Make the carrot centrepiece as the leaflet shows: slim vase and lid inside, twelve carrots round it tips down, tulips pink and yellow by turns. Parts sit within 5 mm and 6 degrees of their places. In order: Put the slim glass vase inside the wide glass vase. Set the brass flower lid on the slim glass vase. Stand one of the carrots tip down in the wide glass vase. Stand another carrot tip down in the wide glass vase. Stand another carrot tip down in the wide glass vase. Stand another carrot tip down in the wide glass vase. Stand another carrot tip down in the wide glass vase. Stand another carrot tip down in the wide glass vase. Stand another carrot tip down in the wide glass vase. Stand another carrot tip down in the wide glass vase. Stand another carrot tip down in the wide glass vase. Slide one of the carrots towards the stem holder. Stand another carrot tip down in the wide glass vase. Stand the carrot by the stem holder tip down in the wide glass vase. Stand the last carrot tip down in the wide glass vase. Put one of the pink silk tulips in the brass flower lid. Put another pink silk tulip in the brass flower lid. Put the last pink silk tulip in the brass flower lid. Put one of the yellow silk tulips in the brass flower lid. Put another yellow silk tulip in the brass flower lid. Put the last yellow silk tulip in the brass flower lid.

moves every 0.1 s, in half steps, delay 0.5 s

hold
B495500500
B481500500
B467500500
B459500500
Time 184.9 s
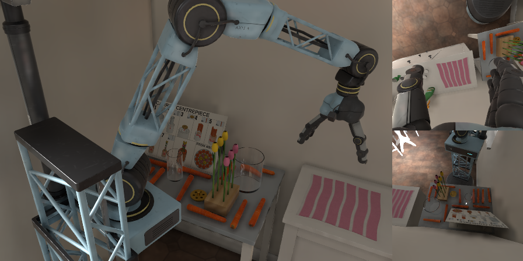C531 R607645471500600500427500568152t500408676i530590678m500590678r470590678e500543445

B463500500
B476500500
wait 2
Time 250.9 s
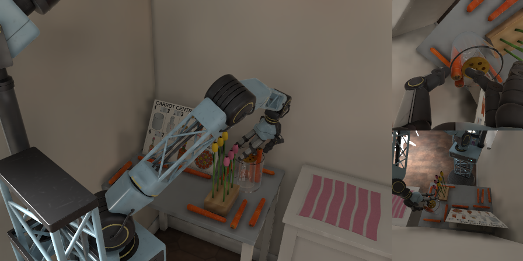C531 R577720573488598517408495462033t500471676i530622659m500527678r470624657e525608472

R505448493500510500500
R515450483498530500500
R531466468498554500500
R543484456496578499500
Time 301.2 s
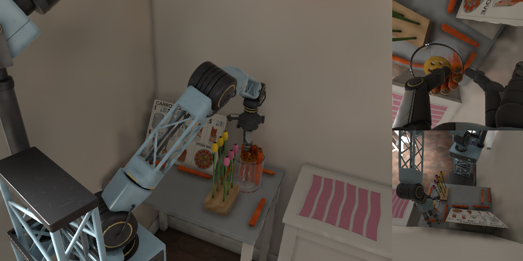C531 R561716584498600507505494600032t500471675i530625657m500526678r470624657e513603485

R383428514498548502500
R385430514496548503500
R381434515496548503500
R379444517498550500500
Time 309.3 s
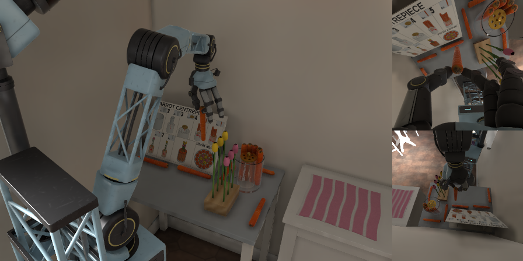C531 R511670580499600500562500422018t500477675i530595676m500518676r470594676e472575474

R602500482500512498500
R573500487502510498500
R541500493e522512500
R516498497
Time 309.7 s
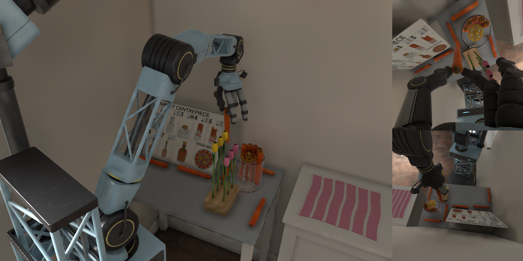C531 R540669576499600499552500415018t500477675i530595676m500518676r470594676e484581477

hold
hold
hold
hold
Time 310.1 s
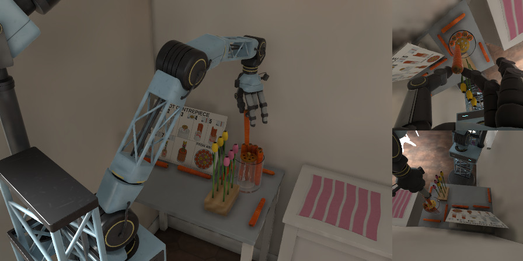C531 R556669573499600500546500411018t500477675i530595676m500518676r470594676e492585479

hold
Rt500508497m500488496r500501500
hold
Rt500509498m500487496
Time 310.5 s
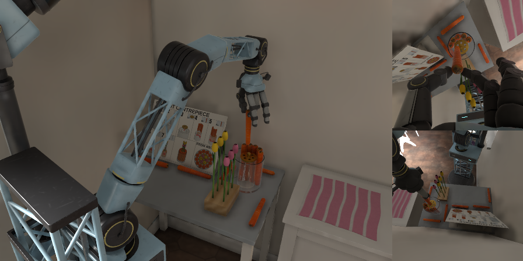C531 R557670573500600500546500411018t500477675i530595676m500518676r470594676e492585478

Rr500499500
Rt500509497
R498500502t500510497m500486495
R492500514495500505500
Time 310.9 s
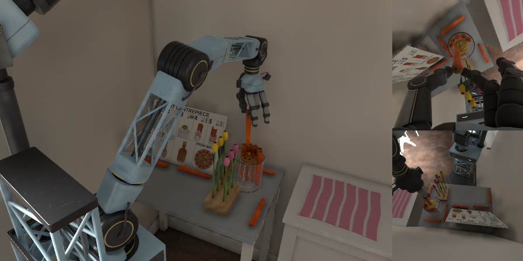C531 R557670573500600500546500411017t500477675i530595676m500517676r470595676e492585478

R484500525490500512500
R480506534488500514500
R479510532488500512500
R487518519493500507500
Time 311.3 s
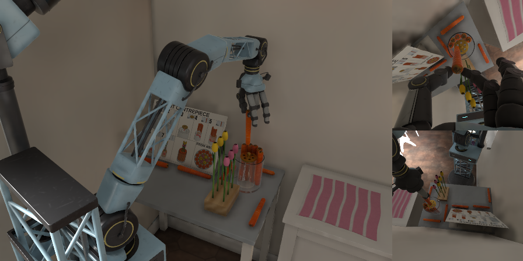C531 R557670573500600500546500411017t500478675i530595676m500517677r470594676e492585478

R495530507
R500538498
R500548498
R500560502
